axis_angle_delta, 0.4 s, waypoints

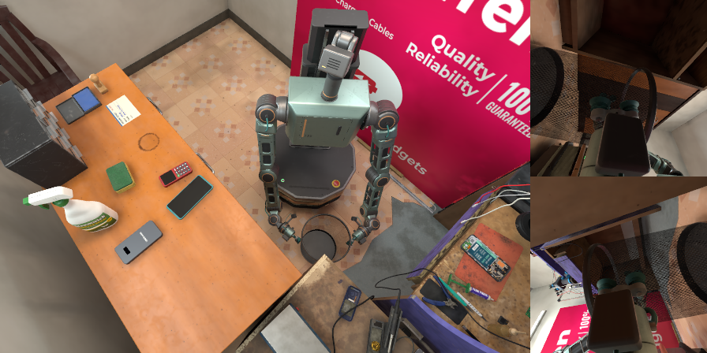R 516 -36 218, 63 78 6, 0 8 -100, 40. L 508 214 213, 66 -75 4, 1 6 100, 40. Camera 845 -196 1821, -40 -4 -91, -7 100 -1

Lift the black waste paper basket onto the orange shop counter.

right position: 0.5 1.6 0.0; rotation: 0.65 0.65 0.40 0.3
left position: 0.7 -1.3 0.0; rotation: -1.00 0.07 0.07 0.2
